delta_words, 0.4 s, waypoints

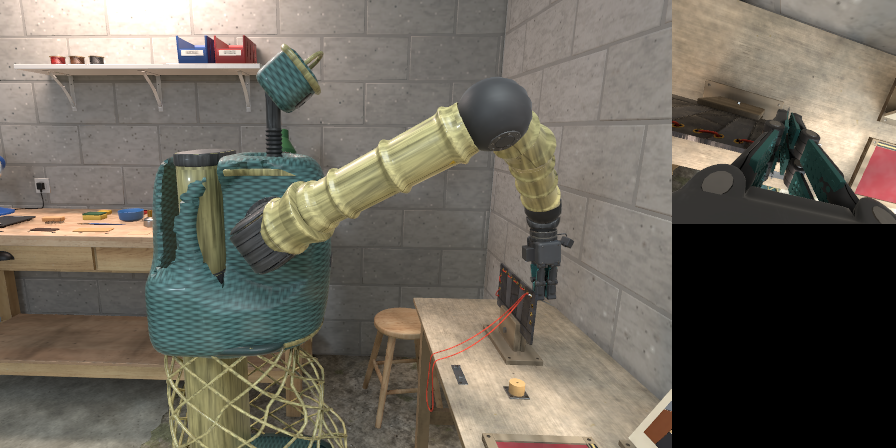R 547 413 1048, 12 99 0, -5 1 -100, 3. Base. Camera 1326, 0 22 98, 100 0 0

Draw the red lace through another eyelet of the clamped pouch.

R right 19 down 2 near 1 tipnear 1 cw 1 tipright 9 close 3 B500500500
